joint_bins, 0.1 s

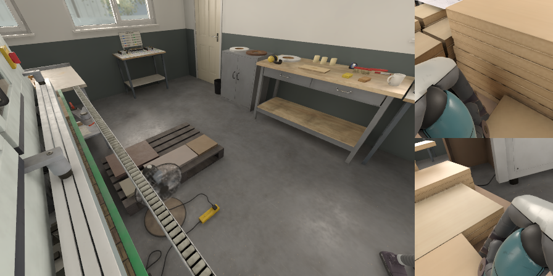R joints 48 17 -61 72 -34 -66 158, 688 -70 357, 61 26 -75, 38 -93 -1, 0, tips 30 55 100, 23 75 157, 9 54 93. L joints 74 35 -79 46 44 -14 83, 837 355 364, 15 -45 -88, -83 -54 14, 0, tips 30 -55 100, 24 -73 157, 9 -55 93. Torso joints 354. Base. Camera 587 -1326 1518, -79 -12 -61, -14 99 -2

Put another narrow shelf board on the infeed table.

128 128 128 128 128 128 128 0 128 128 128 128 127 127 128 128 128 128 128 128 128 127 128 129 0 128 128 128 128 130 127 128 128 128 128 128 128 128
